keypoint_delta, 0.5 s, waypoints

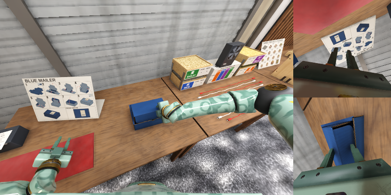R 80 499 364, -18 78 60, 25 63 -74, 51. L -417 504 188, -31 31 90, -80 -59 -7, 27. Base. Head 0 46. Camera 621, 0 72 70, 100 0 0

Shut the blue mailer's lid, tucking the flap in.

R494493523510554474542531381 L376504470506494504487513490 B500500500
